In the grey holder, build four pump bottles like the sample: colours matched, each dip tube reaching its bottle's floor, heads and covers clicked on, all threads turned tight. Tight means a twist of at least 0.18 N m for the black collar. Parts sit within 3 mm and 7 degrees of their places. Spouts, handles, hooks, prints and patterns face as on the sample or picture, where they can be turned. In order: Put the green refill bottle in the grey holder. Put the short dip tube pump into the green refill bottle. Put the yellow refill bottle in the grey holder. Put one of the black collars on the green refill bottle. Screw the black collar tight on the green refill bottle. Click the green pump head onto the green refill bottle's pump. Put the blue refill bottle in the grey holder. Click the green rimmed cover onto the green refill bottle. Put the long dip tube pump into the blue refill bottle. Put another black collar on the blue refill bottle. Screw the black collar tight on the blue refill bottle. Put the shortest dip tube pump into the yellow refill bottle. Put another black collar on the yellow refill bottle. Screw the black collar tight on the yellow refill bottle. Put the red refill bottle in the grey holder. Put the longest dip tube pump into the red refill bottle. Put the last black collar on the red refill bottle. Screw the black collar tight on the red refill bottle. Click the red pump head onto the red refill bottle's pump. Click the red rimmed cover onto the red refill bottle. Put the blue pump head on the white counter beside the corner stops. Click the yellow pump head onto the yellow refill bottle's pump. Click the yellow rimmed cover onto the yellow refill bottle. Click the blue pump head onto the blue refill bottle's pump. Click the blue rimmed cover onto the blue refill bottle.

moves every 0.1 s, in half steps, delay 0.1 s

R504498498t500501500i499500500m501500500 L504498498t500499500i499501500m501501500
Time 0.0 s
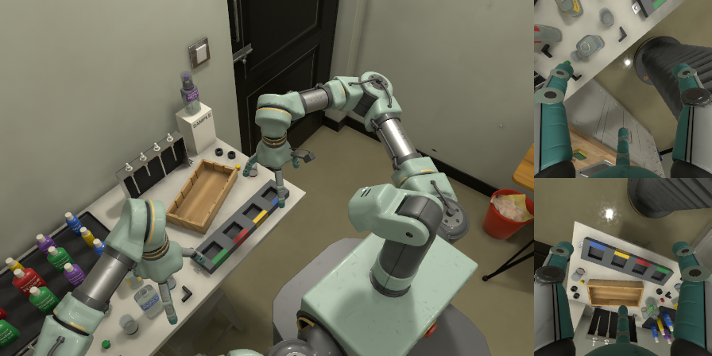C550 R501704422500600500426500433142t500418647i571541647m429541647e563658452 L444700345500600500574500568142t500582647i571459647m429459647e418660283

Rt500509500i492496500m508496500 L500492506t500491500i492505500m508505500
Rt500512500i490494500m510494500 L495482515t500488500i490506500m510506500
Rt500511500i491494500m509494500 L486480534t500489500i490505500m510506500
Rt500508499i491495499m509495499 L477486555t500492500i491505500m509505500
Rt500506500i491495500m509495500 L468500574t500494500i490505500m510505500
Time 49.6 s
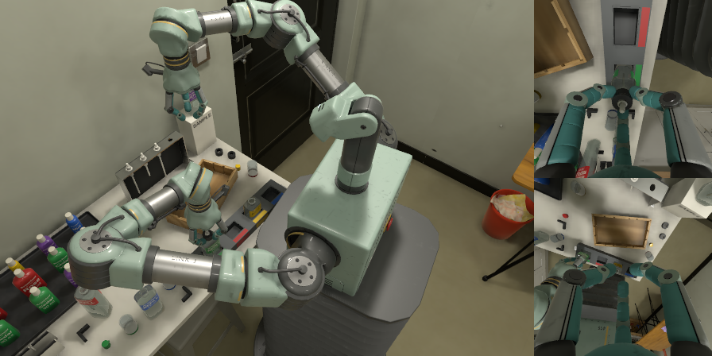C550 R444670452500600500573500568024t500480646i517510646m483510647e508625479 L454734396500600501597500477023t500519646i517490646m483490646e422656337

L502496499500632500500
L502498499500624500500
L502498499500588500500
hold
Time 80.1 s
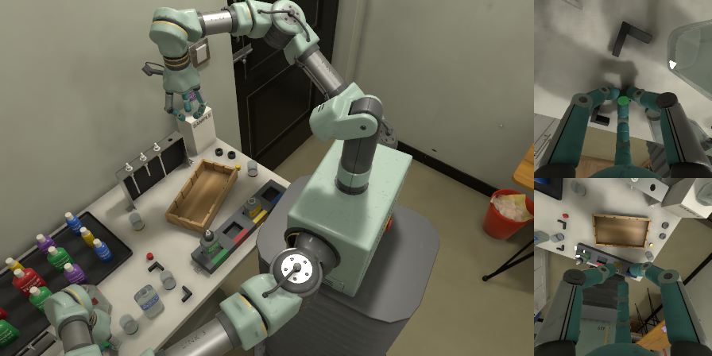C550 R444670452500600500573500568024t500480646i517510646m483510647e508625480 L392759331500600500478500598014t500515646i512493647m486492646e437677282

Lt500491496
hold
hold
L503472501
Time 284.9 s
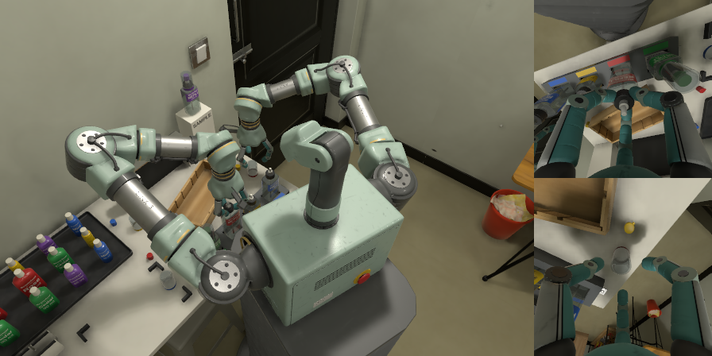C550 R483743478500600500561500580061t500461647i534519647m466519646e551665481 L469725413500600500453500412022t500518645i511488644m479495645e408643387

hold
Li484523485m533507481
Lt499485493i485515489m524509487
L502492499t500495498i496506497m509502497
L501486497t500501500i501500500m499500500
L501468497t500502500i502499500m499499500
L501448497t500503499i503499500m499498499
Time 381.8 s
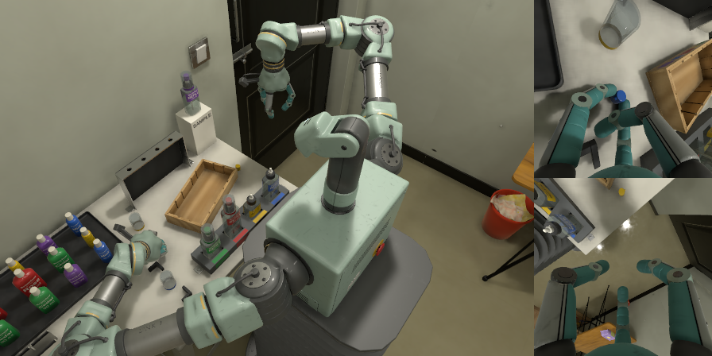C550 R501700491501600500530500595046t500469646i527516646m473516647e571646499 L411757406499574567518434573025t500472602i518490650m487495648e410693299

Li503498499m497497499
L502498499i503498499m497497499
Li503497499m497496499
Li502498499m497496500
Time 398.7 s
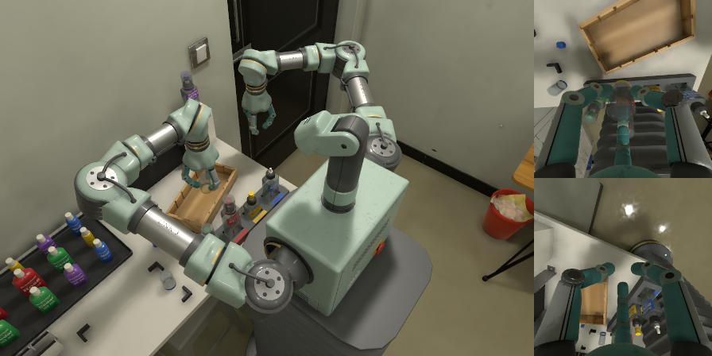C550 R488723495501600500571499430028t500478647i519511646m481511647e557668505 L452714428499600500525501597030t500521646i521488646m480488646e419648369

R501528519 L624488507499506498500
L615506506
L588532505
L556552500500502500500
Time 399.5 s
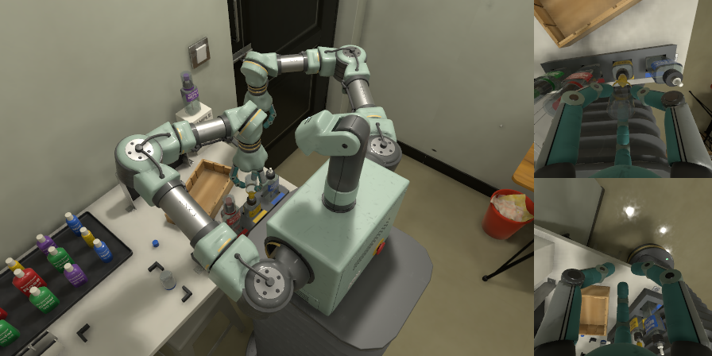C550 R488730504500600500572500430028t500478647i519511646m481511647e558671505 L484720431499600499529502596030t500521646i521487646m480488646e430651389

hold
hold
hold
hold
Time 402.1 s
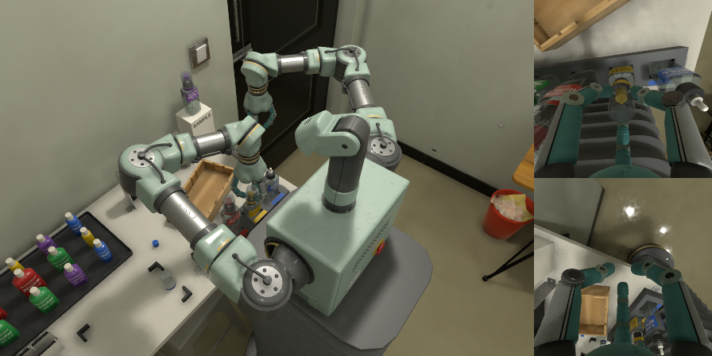C550 R488730503500600500572500430028t500478647i519511646m481511647e558671505 L484731432500600498530501596030t500520645i520488645m479488646e429659390

Li485508493
Li485508494
hold
L500502496
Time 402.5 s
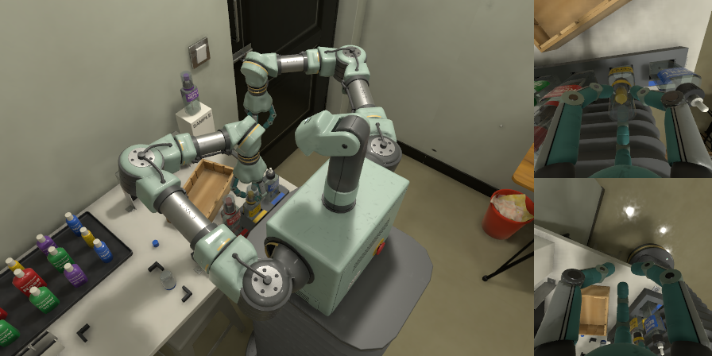C550 R488730504500600500572500430028t500478647i519511646m481511647e558671505 L484732432500600499530501596029t500520645i520488645m479488646e429659390

L500492496
L500480496
L501480497
L501484497
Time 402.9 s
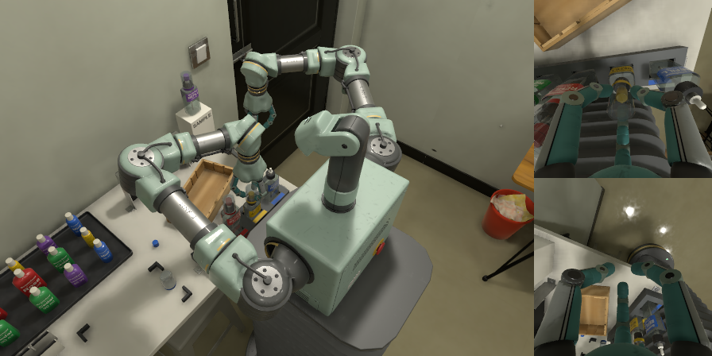C550 R488730504500600500572500430028t500478647i519511646m481511647e558671505 L484731432500600498530502596030t500520646i521488646m480488646e429659390

hold
hold
hold
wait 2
L499498498497500497500i483508492m517508491
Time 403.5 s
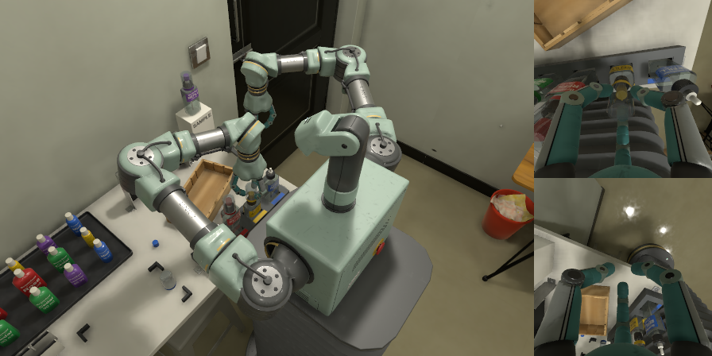C550 R488730504500600500572500430028t500478647i519511646m481511647e558671505 L484729432501600498530502596030t500520646i521488646m480488646e429658390

L499500498494500496500
L499502498
L501506497
L500508496t500492497i485506494m515506494
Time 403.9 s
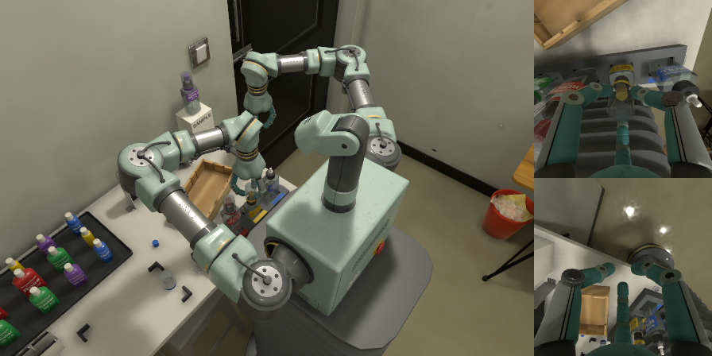C550 R488730504500600500572500430028t500478647i519511646m481511647e558671505 L484729432502600495530504595030t500521646i521488646m480488646e429658390

L500510496t500494498i487505495m512505495
L500512496
L501512497
Lt500493497m514506494
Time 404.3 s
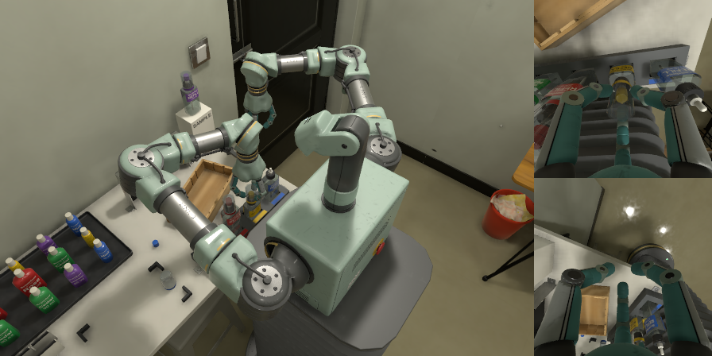C550 R488730504500600500572500430028t500478647i519511646m481511647e558671505 L484731432503600495530504595030t500521646i521487646m479487646e429660390

Lt500492497i486507494m516507493
L499506498t500492497i485508494m518508492
Lt500491497i484509493m519509491
hold
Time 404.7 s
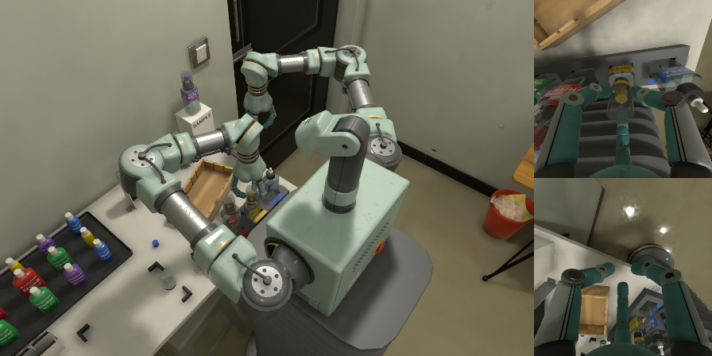C550 R488730504500600500572500430028t500478647i519511646m481511647e558671505 L484731432502600496530504595030t500520645i520487645m479487646e429660391

hold
L500492496
L500480496
L498480496
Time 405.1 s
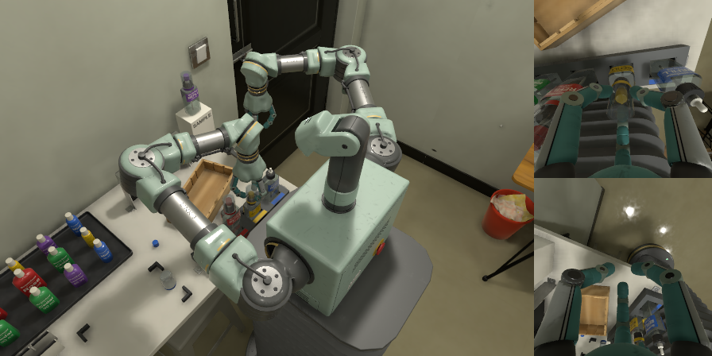C550 R488730504500600500572500430028t500478647i519511646m481511647e558671505 L484731432502600496530504595030t500520646i520487646m479487646e429660391

hold
hold
L503496497
hold
Li483507493m518508491
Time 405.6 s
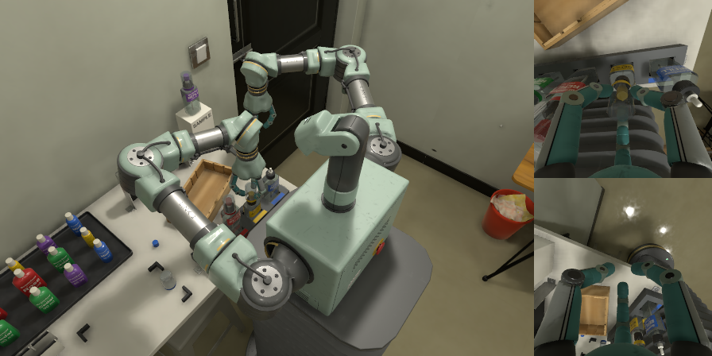C550 R488730504500600500572500430028t500478647i519511646m481511647e558671505 L484729432502600495530504595030t500520646i521488646m480488646e429658390

hold
hold
L501498497501500497500
L501500497t500494497i487504495m513505494
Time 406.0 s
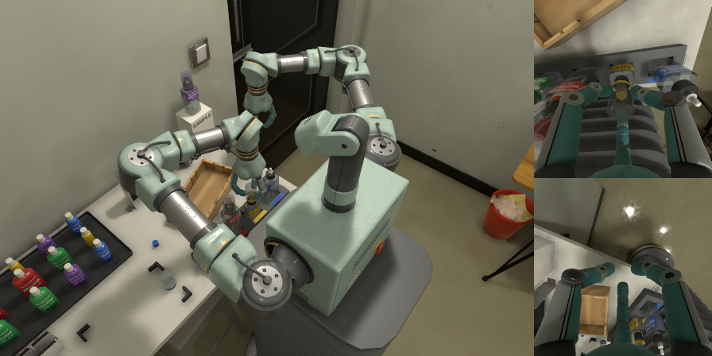C550 R488730504500600500572500430028t500478647i519511646m481511647e558671505 L484729432502600495530504595030t500520646i521487646m480488646e429658390

L501502497
L500506496
L500508496t500494498
L500510496
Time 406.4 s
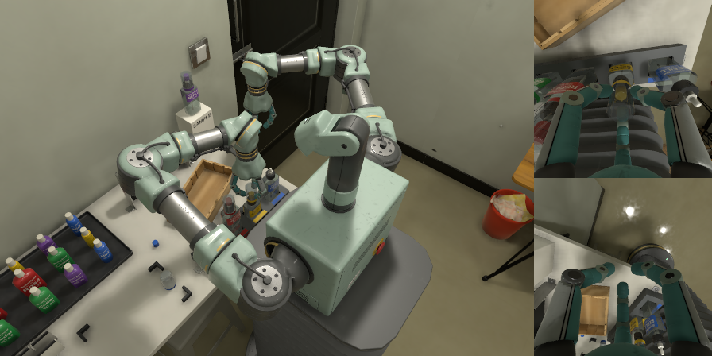C550 R488730504500600500572500430028t500478647i519511646m481511647e558671505 L484730432504600496530503595030t500521646i521487646m479487646e429659390

L501510497
L501510497
L501508497i487505495m515506494
Lt500493497i486506495m517507493
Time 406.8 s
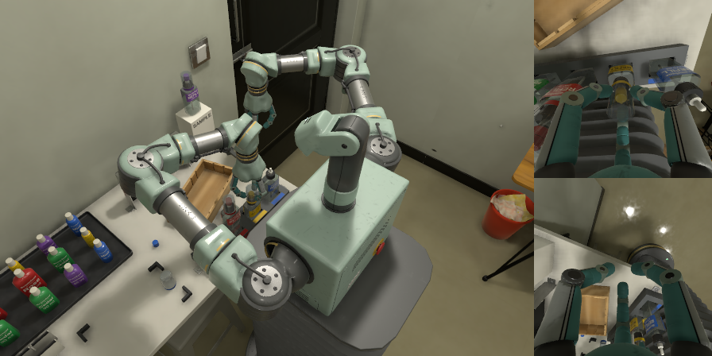C550 R488730504500600500572500430028t500478647i519511646m481511647e558671505 L484731432504600496530503595030t500520646i521487646m479487646e429660390

Lt500491497i485507494m519508492
L499506498t500491496i484508493m519509491
hold
L498504496m519508491
L498492496
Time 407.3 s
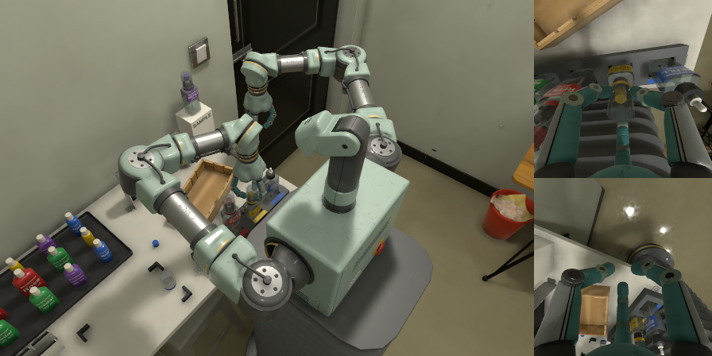C550 R488730504500600500572500430028t500478647i519511646m481511647e558671505 L484731432503600496530503595030t500519645i520486645m479487646e429660390

L498480496
L501480497
hold
hold
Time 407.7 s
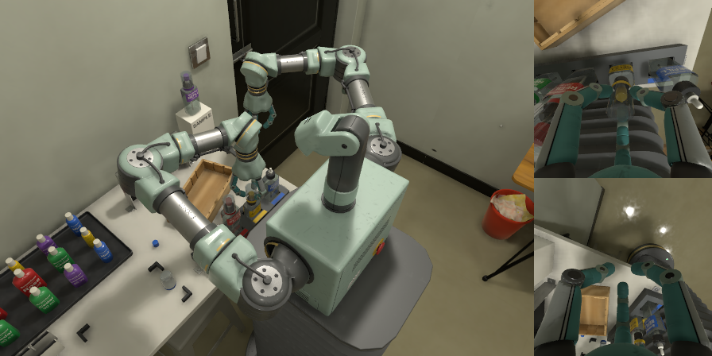C550 R488731504500600500572500430028t500478647i519511646m481511647e558671505 L484729432503600496530503595030t500520645i520487646m479487646e429659390

L500496496
hold
hold
hold
L499500498
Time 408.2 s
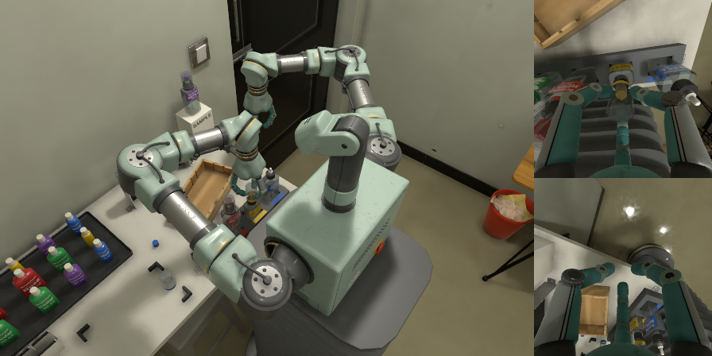C550 R488730504500600500572500430028t500478647i519511646m481511647e558671505 L484729432504600496530503595030t500520645i520487646m479487646e429658390

L499500498498500501500
L499504498
L499506498
L501508497
L501510497
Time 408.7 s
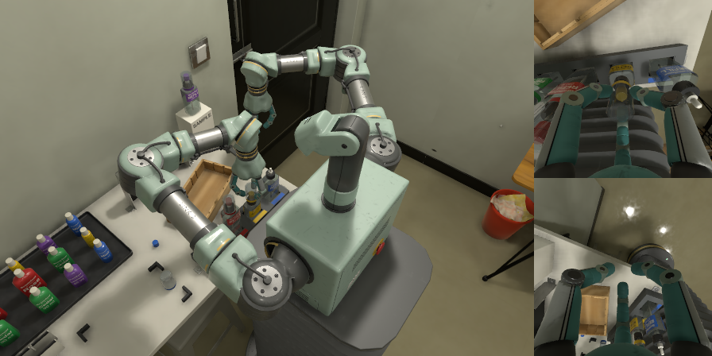C550 R488730504500600500572500430028t500478647i519511646m481511647e558671505 L484730432503600495530504595030t500520645i520487646m479487646e429659390

L501512497
L500512496
hold
hold
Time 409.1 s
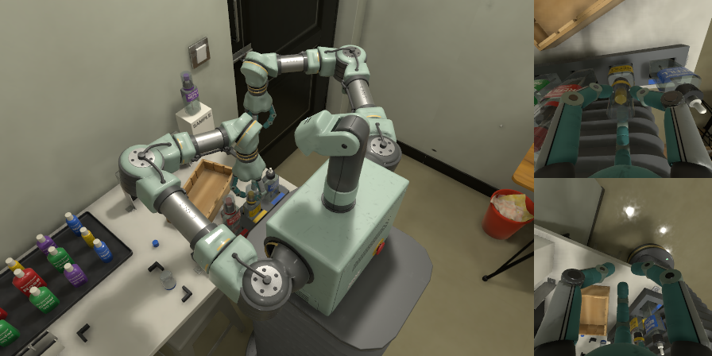C550 R488730504500600500572500430028t500478647i519511646m481511647e558671505 L484731432503600495530504595030t500520645i520487645m479487646e429660391

L499506498
hold
Li484507494
hold
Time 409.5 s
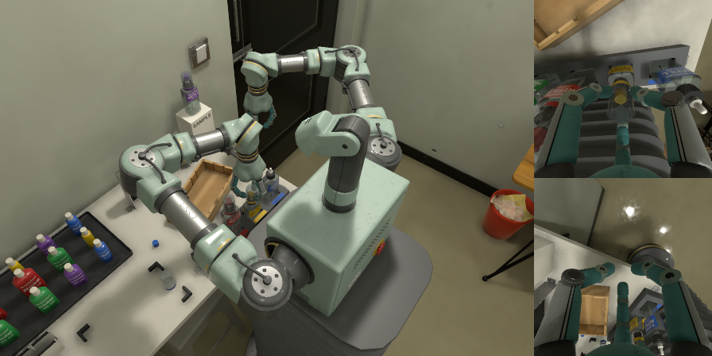C550 R488730504500600500572500430028t500478647i519511646m481511647e558671505 L484732432503600495530504595030t500520645i520487645m479487646e429660391

L500504496
L500492496
L498480496
L498480496
